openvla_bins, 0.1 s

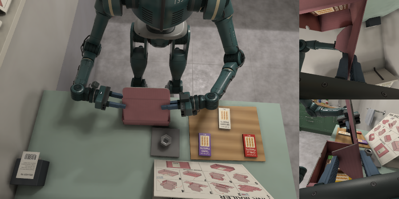R -117 10 975, 97 20 12, -5 67 -74, 48. L 64 30 959, -98 11 15, -4 68 -73, 7. Base. Camera 1063, 0 -38 -93

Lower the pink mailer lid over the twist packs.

128 125 136 109 128 129 111 129 123 135 108 127 127 0 128 128 128
